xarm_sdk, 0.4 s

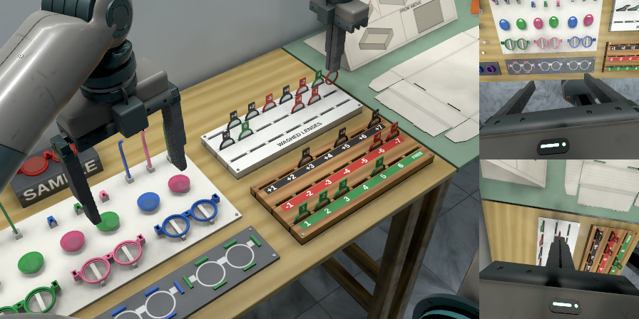R 665 -346 95, 0 0 -100, -99 11 0, 2. L 511 247 264, 0 0 -100, 0 -100 0, 128. Base. Camera 49 437 771, 56 -45 -70, -66 -75 -5
right.set_servo_cartesian([665.4, -346.4, 95.1, -179.8, 0.0, -96.6])
right.set_gripper_position(14)
left.set_servo_cartesian([510.9, 246.5, 263.7, -179.9, 0.1, 0.0])
left.set_gripper_position(850)
base.move(0.0, 0.0, 0.0)

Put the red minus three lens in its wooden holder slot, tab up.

right.set_servo_cartesian([597.7, -262.7, 103.6, -180.0, 0.0, -96.5])
right.set_gripper_position(0)
left.set_servo_cartesian([511.0, 246.6, 263.6, -180.0, 0.1, 0.0])
base.move(-0.2, 0.0, 0.0)
